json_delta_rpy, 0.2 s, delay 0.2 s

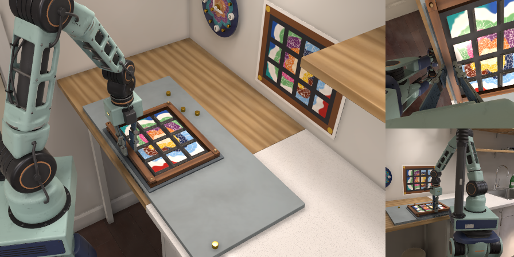R 250 258 63, 0 1 -100, 91 42 0, 19. Base. Camera 305 -756 1000, 11 75 -65, 99 -14 0

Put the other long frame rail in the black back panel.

{"arm": {"position": {"x": 0.1, "y": 0.3, "z": -4.8}, "grip": 0.07}}
